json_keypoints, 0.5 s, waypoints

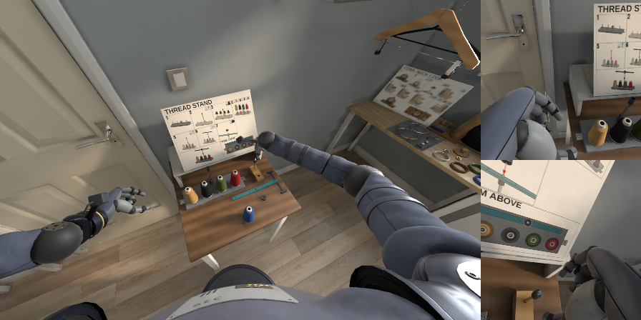R 652 -152 163, 2 2 -100, 98 -20 2, 36, tips 15 11 124, 15 82 125, 6 43 74, -10 40 66, -21 39 59. L 391 285 271, 28 -50 -82, -87 -50 0, 27, tips 15 -18 124, 15 -76 125, 6 -43 74, -10 -40 66, -21 -40 59. Base. Camera 126 -8 766, 63 -7 -77, -10 -99 0
{"right": {"points": [649.2, -154.7, 283.1, 624.5, -146.0, 162.6, 679.7, -157.4, 163.7], "thumb": [15.3, 11.4, 124.3], "index": [15.4, 82.0, 125.4], "middle": [6.3, 43.4, 74.1], "ring": [-10.0, 40.4, 65.7], "little": [-21.4, 39.3, 59.2]}, "left": {"points": [356.9, 345.4, 369.2, 370.9, 273.6, 271.2, 411.2, 296.9, 271.0], "thumb": [15.2, -17.8, 124.0], "index": [15.1, -75.5, 125.2], "middle": [6.1, -43.2, 73.8], "ring": [-9.8, -40.2, 66.2], "little": [-21.1, -39.6, 59.2]}, "base": [0.0, 0.0, 0.000]}

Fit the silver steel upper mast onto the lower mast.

{"right": {"points": [655.4, -160.9, 264.6, 629.3, -157.1, 144.3, 684.3, -166.8, 145.0], "thumb": [15.3, 11.5, 124.3], "index": [15.4, 82.2, 125.4], "middle": [6.3, 43.5, 73.7], "ring": [-9.8, 40.3, 65.7], "little": [-20.8, 39.5, 59.4]}, "left": {"points": [356.7, 345.8, 369.1, 370.6, 273.9, 271.2, 411.2, 297.3, 271.0], "thumb": [15.3, -17.5, 124.0], "index": [15.1, -75.2, 125.1], "middle": [6.1, -43.2, 73.9], "ring": [-9.9, -40.2, 66.0], "little": [-21.6, -39.6, 58.7]}, "base": [0.2, 0.0, 0.000]}
